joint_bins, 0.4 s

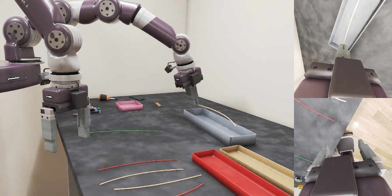R joints -20 36 27 80 0 38 21, 476 -33 72, 0 0 -100, 0 -100 0, 94. L joints 26 68 4 50 -11 44 -50, 606 487 74, 19 23 -95, -48 -83 -30, 2. Torso joints 757. Camera 907 -466 296, -46 87 -21, 88 47 1

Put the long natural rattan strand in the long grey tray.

128 128 128 128 128 128 128 255 129 147 125 112 129 126 126 13 128
